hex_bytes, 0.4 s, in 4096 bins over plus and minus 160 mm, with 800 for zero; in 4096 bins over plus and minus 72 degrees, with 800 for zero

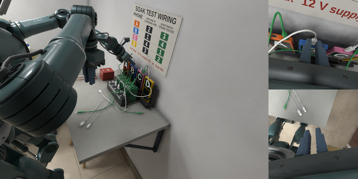R -122 295 476, 4 100 6, 84 0 -55, 13. L 45 402 919, 66 64 39, 52 0 -86, 11. Base. Camera 606, 8 55 83, 99 -14 0

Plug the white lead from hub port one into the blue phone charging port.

800800800800800800E257E98047AD7FD7FC7FDC42800800800
